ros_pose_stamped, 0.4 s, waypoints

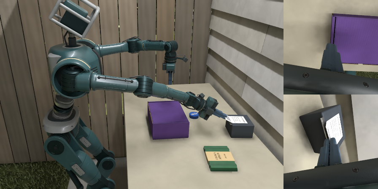R 784 -144 896, 88 -12 -46, 45 -6 89, 0. L 540 88 1009, 0 0 -100, -18 -98 0, 0. Base. Camera 261 -1345 1547, 7 92 -39, 100 -9 -1
right_pose: {position: {x: 0.7843, y: -0.1442, z: 0.8956}, orientation: {x: 0.643, y: 0.562, z: 0.342, w: 0.392}}
right_gripper: {position: 0.0004}
left_pose: {position: {x: 0.5403, y: 0.0876, z: 1.0086}, orientation: {x: -0.996, y: 0.089, z: -0.002, w: 0.001}}
left_gripper: {position: 0.0000}
base: {forward: 0.0000, left: 0.0000, turn_left: 0.000}

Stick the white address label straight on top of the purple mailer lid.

right_pose: {position: {x: 0.7730, y: -0.1439, z: 0.9031}, orientation: {x: 0.640, y: 0.565, z: 0.345, w: 0.391}}
right_gripper: {position: 0.0000}
left_pose: {position: {x: 0.5495, y: 0.0854, z: 1.0156}, orientation: {x: -0.993, y: 0.115, z: 0.001, w: -0.002}}
